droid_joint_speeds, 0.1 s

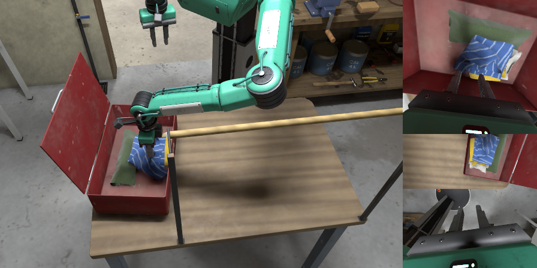R joints 111 19 -104 131 -79 73 53, 353 -20 364, 1 -1 -100, 82 -58 1, 30. L joints 75 29 -101 89 76 -72 9, 594 119 120, 1 0 -100, -82 -57 -1, 41. Torso joints 809. Base. Camera 1088 704 1091, -51 -38 -77, -60 80 0

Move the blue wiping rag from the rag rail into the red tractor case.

[0.00, 0.00, 0.00, 0.00, 0.00, 0.00, 0.00, 0.73, -0.08, 0.02, -0.02, -0.13, -0.04, 0.09, -0.12, 0.66, 0.000, 0.000, 0.000, 0.00]
